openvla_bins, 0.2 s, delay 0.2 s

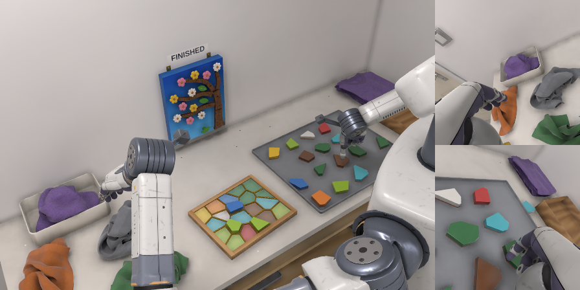R 451 18 1459, 4 77 63, 42 -59 69, 36, tips 15 12 124, 14 82 126, 6 44 74, -10 40 66, -21 39 59. L -182 128 915, 5 77 63, 79 36 -49, 96, tips 15 12 123, 21 -106 124, 4 -106 125, -12 -107 122, -28 -104 102. Base. Camera 1028, -5 -77 -63

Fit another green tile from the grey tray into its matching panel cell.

144 124 142 128 146 144 94 128 128 128 128 128 128 128 128 128 128 128 128 128 128 128 128 128 128 128 128 128 255 128 128 128 128 128 128 128 128 128 128 128 128 128 128 128 128 128 128
